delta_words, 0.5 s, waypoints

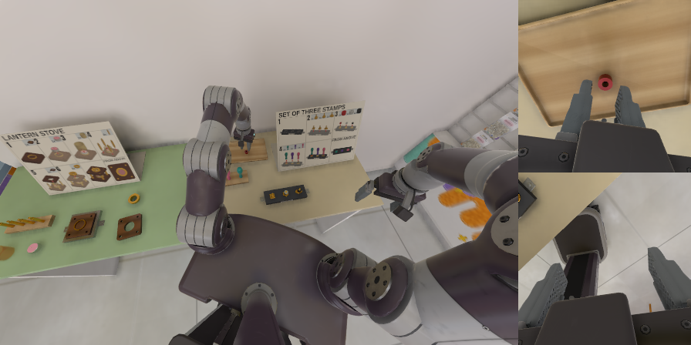R 360 506 189, 0 100 1, 94 0 -33, 94. L -72 730 581, 0 100 0, 96 0 -27, 29. Base. Camera 782, 0 87 50, 100 0 0

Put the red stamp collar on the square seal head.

R right 1 tipnear 1 L right 1 down 34 away 1 tipaway 0 B499500500
